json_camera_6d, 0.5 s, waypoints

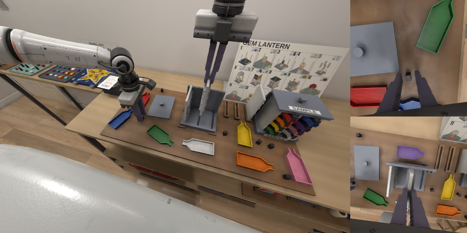R 113 -126 387, 0 63 78, 96 22 -17, 7. L -157 -2 548, 0 63 78, -16 77 -62, 30. Base. Camera 1262, 0 -63 -78
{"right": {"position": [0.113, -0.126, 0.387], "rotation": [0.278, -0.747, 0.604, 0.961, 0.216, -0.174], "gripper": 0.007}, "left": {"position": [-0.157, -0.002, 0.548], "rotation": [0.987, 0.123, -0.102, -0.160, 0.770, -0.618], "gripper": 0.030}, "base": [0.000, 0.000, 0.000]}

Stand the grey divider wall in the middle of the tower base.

{"right": {"position": [0.113, -0.078, 0.448], "rotation": [0.278, -0.747, 0.604, 0.961, 0.217, -0.174], "gripper": 0.000}, "left": {"position": [-0.157, -0.002, 0.548], "rotation": [0.988, 0.122, -0.099, -0.158, 0.770, -0.619], "gripper": 0.030}, "base": [0.000, 0.000, 0.000]}
